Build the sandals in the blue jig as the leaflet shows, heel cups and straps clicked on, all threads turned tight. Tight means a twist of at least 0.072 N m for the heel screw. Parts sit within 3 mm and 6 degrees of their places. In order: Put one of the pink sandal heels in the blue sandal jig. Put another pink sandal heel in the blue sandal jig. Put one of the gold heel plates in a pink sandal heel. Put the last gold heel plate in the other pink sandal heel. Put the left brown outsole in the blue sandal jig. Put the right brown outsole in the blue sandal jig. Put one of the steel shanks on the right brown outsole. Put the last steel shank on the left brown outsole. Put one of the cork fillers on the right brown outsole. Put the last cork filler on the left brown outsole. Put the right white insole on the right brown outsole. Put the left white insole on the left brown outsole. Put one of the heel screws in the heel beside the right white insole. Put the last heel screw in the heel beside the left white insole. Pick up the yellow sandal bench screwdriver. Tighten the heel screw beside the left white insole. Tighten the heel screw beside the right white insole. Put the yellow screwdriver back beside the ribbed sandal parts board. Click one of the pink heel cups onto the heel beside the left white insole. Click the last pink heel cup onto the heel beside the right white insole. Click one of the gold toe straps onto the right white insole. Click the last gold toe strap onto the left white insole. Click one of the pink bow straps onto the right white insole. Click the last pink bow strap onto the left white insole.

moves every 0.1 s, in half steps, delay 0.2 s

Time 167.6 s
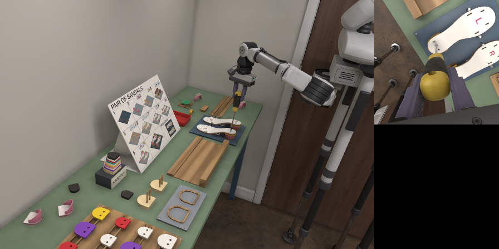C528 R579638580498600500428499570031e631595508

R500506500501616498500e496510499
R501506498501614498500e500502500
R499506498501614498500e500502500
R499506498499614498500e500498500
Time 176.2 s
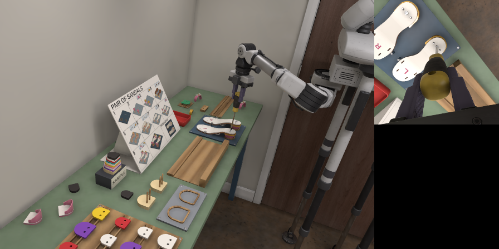C528 R578640580499600500561501420031e627601507

R500504500500614500500e498506499
R500502500500608500500e494516498
R500496500500564500500
R500490500500508500500
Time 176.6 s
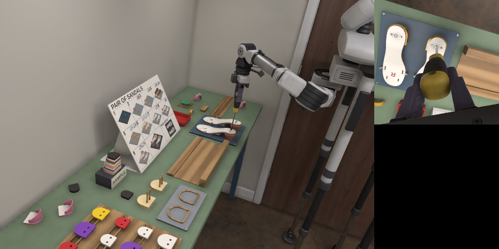C528 R578640580499600500500500400031e628600508

R500488500502448501500e512474502
R498494499499404502500e520456502
R498498499500386500500
R498500499500382500500
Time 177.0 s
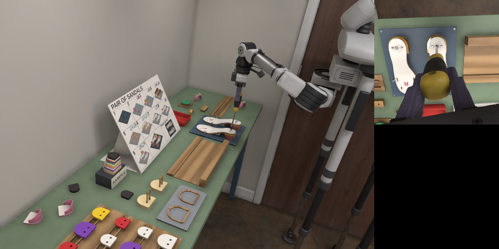C528 R578638580499600500488500401031e628599508

R499500498500382500500
R501500498500388500500e508486500
R500498500500414500500
R500500500500442500500
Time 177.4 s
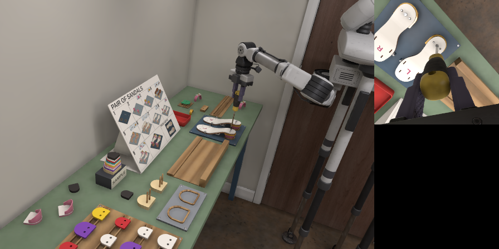C528 R577638580499600500567501426031e632591509

R500500500500458500500
R500498500500462500500e500500500
R500498500500462500500e492516498
R500500500500456500500
